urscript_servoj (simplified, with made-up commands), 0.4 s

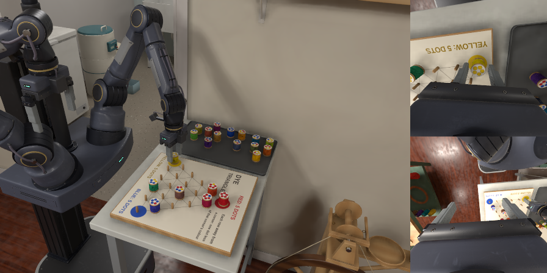R joints -40 -21 -5 101 -20 111 29, 220 -240 371, 0 0 -100, 0 100 0, 110. L joints -19 31 -1 116 -28 43 28, 387 110 55, 0 0 -100, 21 98 0, 46. Torso joints 521. Base. Camera 813 -786 791, -27 79 -55, 94 35 4
right: servoj([-0.6932, -0.3715, -0.0956, 1.7610, -0.3432, 1.9375, 0.5138])
right: rq_move(0)
left: servoj([-0.3367, 0.5356, -0.0202, 2.0262, -0.4807, 0.7506, 0.4919])
left: rq_move(149)
set_torso([0.521])
set_base([0.000, 0.000, 0.0000])

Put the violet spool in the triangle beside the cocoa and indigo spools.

left: servoj([-0.2604, 0.4319, -0.0209, 1.9652, -0.4356, 0.8763, 0.3738])
set_base([0.000, 0.000, -0.0001])
